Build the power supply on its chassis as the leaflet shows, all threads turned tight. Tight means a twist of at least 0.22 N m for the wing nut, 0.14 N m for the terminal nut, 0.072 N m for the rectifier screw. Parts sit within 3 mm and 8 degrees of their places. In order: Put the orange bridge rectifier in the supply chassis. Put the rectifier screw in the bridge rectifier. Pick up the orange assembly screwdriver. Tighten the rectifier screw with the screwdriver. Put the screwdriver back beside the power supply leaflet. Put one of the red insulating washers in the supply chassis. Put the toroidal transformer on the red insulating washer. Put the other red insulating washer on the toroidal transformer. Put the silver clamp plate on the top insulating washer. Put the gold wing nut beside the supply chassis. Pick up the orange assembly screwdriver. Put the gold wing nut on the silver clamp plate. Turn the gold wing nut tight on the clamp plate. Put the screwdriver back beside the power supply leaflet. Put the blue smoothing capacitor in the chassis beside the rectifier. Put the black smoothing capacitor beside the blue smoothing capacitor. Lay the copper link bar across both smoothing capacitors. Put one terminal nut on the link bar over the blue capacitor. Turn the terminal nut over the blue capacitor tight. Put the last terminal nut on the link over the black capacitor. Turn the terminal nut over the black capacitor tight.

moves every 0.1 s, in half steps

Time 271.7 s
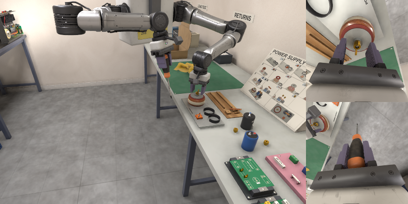C531 R516576450521597486438501422029e427527438 L563624481500600500417500556048e619556536

hold
L500500500500500500460
L500500500500500500465
hold
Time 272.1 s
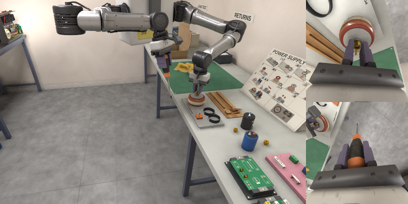C531 R516576450521597486438501422029e427527438 L563624481500600500417500556013e619556536

hold
hold
hold
L500500500500526500500
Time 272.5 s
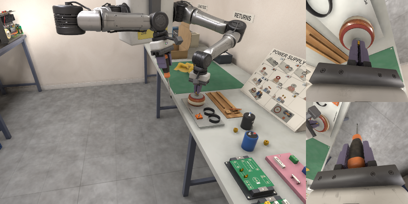C531 R516576450521597486438501422029e427527438 L563624481500600500418500557004e619556536

L500500500500570500500
L500500500500604500500
L500500500500616500500e500474491
L501500498500618500500
